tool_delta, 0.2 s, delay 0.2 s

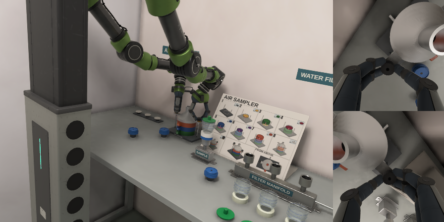R 214 456 1380, 7 100 0, 99 -7 13, 14, tips 0 -16 145, 12 16 146, -12 14 146. L 103 457 1492, 1 100 7, -9 7 -99, 14, tips 0 17 144, 12 -14 145, -12 -15 146. Base. Camera 582, 3 30 95, 100 -9 0

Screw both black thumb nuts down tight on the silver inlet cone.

R502500499502493618486t500528485i500479491m500481492 L498501499499507617486t500471484i500521490m500522490 B500500500
